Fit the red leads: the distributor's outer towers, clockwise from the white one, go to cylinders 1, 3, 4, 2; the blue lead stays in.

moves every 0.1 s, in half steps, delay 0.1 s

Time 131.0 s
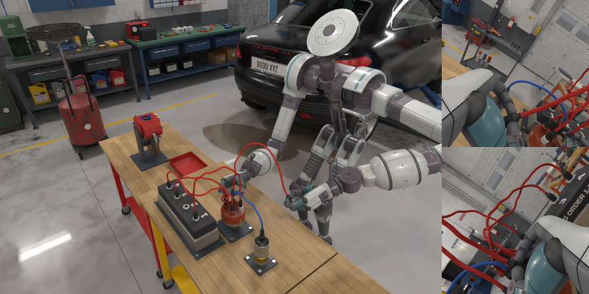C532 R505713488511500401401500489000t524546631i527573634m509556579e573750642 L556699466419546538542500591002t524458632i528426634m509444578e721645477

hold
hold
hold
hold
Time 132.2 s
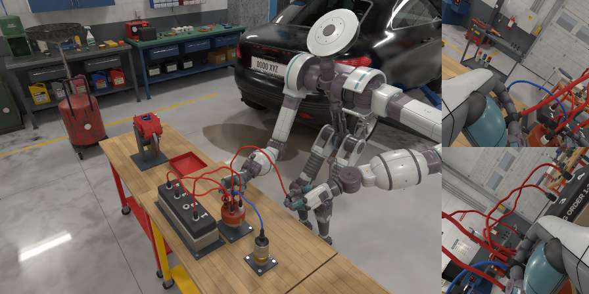C532 R505713487510500401401500490000t526546631i527573634m509556579e573750642 L556699466419546538542500591002t526458632i528426634m509444578e721645477

R505506504
R506510505
R505510504
R502510501
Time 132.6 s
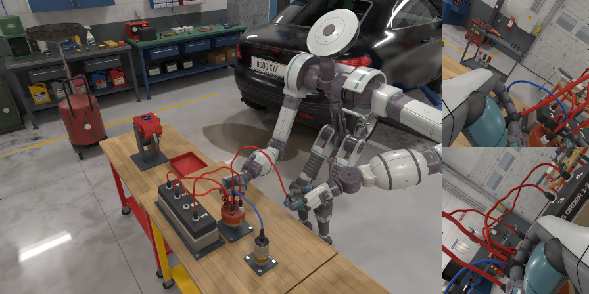C532 R506715488510500401401500490000t526546631i527573634m509556579e574751643 L556699466419546538542500591002t526458632i528426634m509444578e721645476

R500510500
R500510500
R500508500
R502508501
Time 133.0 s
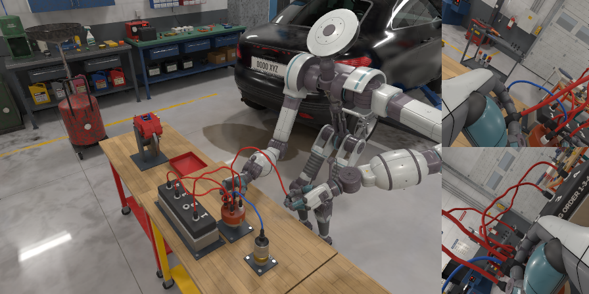C532 R506716488510500401401500490000t526546631i527573634m509556579e575751643 L556699466419546538542500591002t526458632i528426634m509444578e721645476

hold
hold
Rt503521490
hold
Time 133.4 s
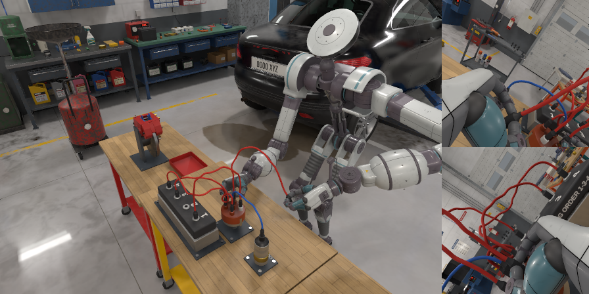C532 R506717488511500401401500489000t527546631i527573634m509556579e575751643 L556699466419546538542500591002t526458632i528426634m509444578e721645477

hold
R500510500
R500516500
R502522501
